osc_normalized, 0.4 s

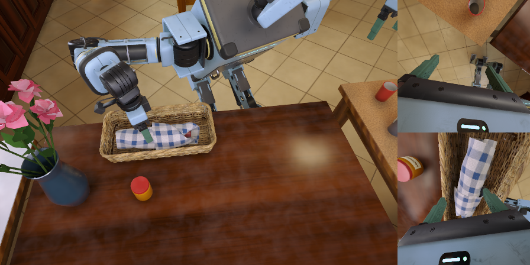R 299 -494 120, 5 8 -100, -100 -1 -5, 86. L 387 365 252, 0 0 -100, 0 -100 0, 110. Base. Camera 789 -528 760, -51 24 -83, 44 90 -2

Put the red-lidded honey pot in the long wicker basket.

[0.247, -0.116, 0.056, -0.154, -0.044, 0.419, -0.70, 0.000, 0.000, 0.000, 0.000, 0.000, 0.000, -1.00, 0.000, 0.000, 0.000]
